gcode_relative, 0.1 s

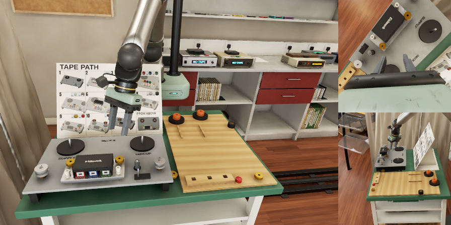R 625 -154 143, 22 -20 -95, -69 -72 -1, 47. Base. Camera 1234 -108 509, -88 17 -45, 16 99 5

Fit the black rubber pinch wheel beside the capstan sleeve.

G91 G1 X-9.2 Y22.5 Z0.9 A0.2 B0.3 C-0.2 S47.2
